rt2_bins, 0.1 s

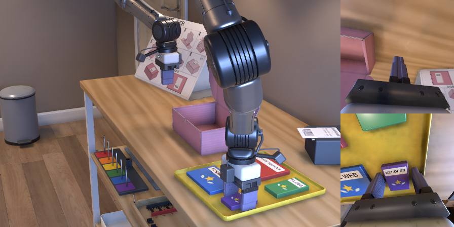R 160 -345 18, 0 0 -100, 9 -100 0, 64. L 210 275 142, 0 0 -100, 1 100 0, 0. Base. Camera -397 -1339 645, 34 88 -34, 93 -36 -1

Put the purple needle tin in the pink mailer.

0 128 128 128 128 128 128 138 128 128 128 128 128 128 255 128 128 128
